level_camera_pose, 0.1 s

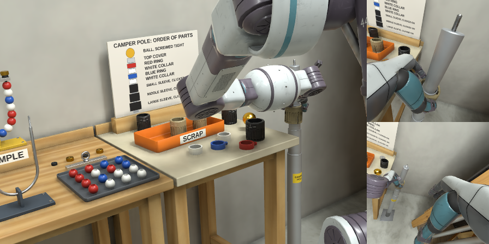R 626 201 1493, 0 100 0, -18 0 98, 119, tips 21 -14 152, 30 130 154, 6 130 155. L 392 479 1709, 36 71 60, 86 0 -51, 39, tips 21 -17 153, 22 -98 154, 9 -56 79. Camera 1367, -2 29 96, 100 7 0
R656550623500600500482500598119t500500500i500500500m500500500 L598620677536571560586500449039t500500500i500500500m500500500

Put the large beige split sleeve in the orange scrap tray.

R657550623500600500482500598119 L598605677547571553576499435025t504466493i504531493
